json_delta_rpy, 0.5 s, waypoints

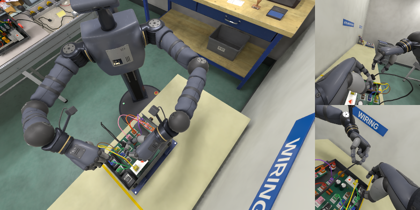R 621 -149 298, 7 22 -97, 73 65 20, 23, tips 15 21 125, 15 74 126, 6 43 74, -10 40 66, -21 39 60. L 624 -60 307, -38 -72 -58, -82 55 -16, 4, tips 16 -32 124, 16 -58 125, 7 -45 63, -11 -43 55, -22 -42 51. Base. Camera 762 62 862, -44 6 -90, 30 95 -8

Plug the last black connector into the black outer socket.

{"right": {"position": {"x": 40.1, "y": -2.9, "z": 16.6}, "rotation": {"roll": 0.6, "pitch": -10.3, "yaw": 5.3}, "thumb": {"thumb_x": -0.1, "thumb_y": 0.1, "thumb_z": 0.0}, "index": {"index_x": -0.3, "index_y": 0.3, "index_z": 0.0}, "middle": {"middle_x": 0.0, "middle_y": 0.2, "middle_z": 0.6}, "little": {"little_x": -0.2, "little_y": 0.2, "little_z": -0.5}}, "left": {"position": {"x": 11.7, "y": -43.1, "z": -22.1}, "rotation": {"roll": -7.5, "pitch": 13.1, "yaw": -5.6}, "grip": 0.00, "thumb": {"thumb_x": 1.4, "thumb_y": -11.3, "thumb_z": -3.2}, "index": {"index_x": 1.4, "index_y": 10.6, "index_z": -3.4}, "middle": {"middle_x": 0.0, "middle_y": 0.0, "middle_z": -0.1}, "ring": {"ring_x": -0.2, "ring_y": -0.3, "ring_z": -0.3}, "little": {"little_x": 0.4, "little_y": 0.0, "little_z": 0.1}}}
